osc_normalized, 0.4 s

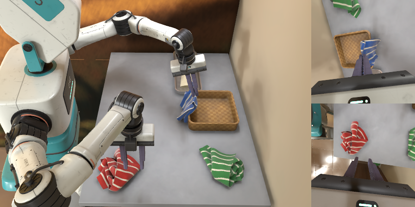R 348 -259 142, 0 0 -100, 99 -11 0, 39. L 614 82 123, 26 -2 -97, -96 10 -26, 3. Base. Camera 357 -829 938, 8 72 -68, 99 -10 0

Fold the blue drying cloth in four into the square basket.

[0.000, 0.000, 0.000, 0.000, 0.000, 0.000, 0.38, 0.187, -0.024, -0.073, -0.007, -0.059, -0.012, 0.95, 0.000, 0.000, 0.000]
